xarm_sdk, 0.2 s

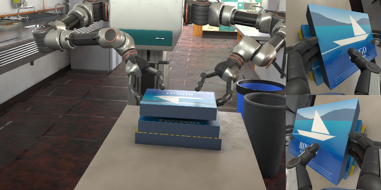R 586 77 948, 48 54 -69, 28 -84 -46, 69, tips 0 -44 145, 23 42 147, 0 43 147, -23 43 147. L 590 286 950, 45 -57 -68, -33 -82 47, 68, tips 0 44 145, 23 -42 146, 0 -42 146, -23 -42 146. Base. Camera 1881 188 1314, -95 -10 -28, -12 99 2
right.set_servo_cartesian([585.8, 77.0, 947.6, -146.0, -34.0, -2.0])
right.set_gripper_position(462)
right.move_thumb(0.0, -43.5, 145.0)
right.move_index(23.0, 42.4, 146.6)
right.move_middle(0.0, 42.7, 146.7)
right.move_ring(-23.0, 42.8, 146.6)
left.set_servo_cartesian([590.2, 285.5, 949.5, 145.6, -34.1, -1.1])
left.set_gripper_position(461)
left.move_thumb(0.0, 43.9, 145.3)
left.move_index(23.0, -42.0, 146.3)
left.move_middle(0.0, -42.1, 146.4)
left.move_ring(-23.0, -42.2, 146.4)
base.move(0.0, 0.0, 0.0)

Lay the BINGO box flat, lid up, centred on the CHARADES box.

right.set_servo_cartesian([570.8, 89.2, 940.7, -145.1, -33.9, -1.7])
right.set_gripper_position(361)
right.move_thumb(0.0, -43.8, 145.0)
right.move_index(23.0, 34.5, 146.1)
right.move_middle(0.0, 32.8, 145.7)
right.move_ring(-23.0, 33.1, 146.4)
left.set_servo_cartesian([575.9, 286.4, 941.6, 144.8, -33.9, -1.7])
left.set_gripper_position(362)
left.move_thumb(0.0, 44.3, 145.3)
left.move_index(23.0, -34.2, 145.8)
left.move_middle(0.0, -33.4, 145.9)
left.move_ring(-23.0, -33.6, 145.9)
